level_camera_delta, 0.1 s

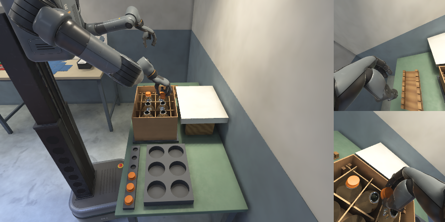R -17 576 924, 0 100 0, 100 0 6, 28, tips 16 23 123, 25 67 125, 6 67 125, -13 42 57. L -117 379 1253, 1 100 0, -80 1 -61, 44, tips 17 -16 124, 26 -77 124, 6 -77 125, -13 -40 66. Base. Camera 832, 1 61 79, 100 -1 0

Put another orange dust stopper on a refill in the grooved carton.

R500519508500500499485t502518496i499492498m500491497r500499501 L500500500500500500501t500500500i500500500m500499500r500500500 B500500500
